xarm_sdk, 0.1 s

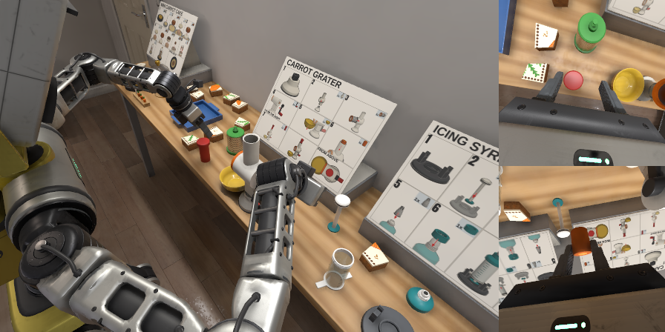R 539 -275 1064, 71 16 -69, -16 98 5, 32. L 502 181 998, 43 -4 -90, -1 -100 5, 68. Base. Camera 132 -565 1558, 45 59 -67, 79 -61 0
right.set_servo_cartesian([538.8, -274.8, 1064.2, 175.5, 46.4, -173.8])
right.set_gripper_position(249)
left.set_servo_cartesian([501.8, 180.7, 998.3, 177.1, -25.5, 0.8])
left.set_gripper_position(528)
base.move(0.0, 0.0, 0.0)

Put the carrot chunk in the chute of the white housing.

right.set_servo_cartesian([534.9, -239.0, 1100.3, 175.0, 46.8, -170.1])
right.set_gripper_position(0)
left.set_servo_cartesian([501.9, 190.7, 981.3, 179.6, -25.0, 0.2])
base.move(0.1, 0.0, 0.0)
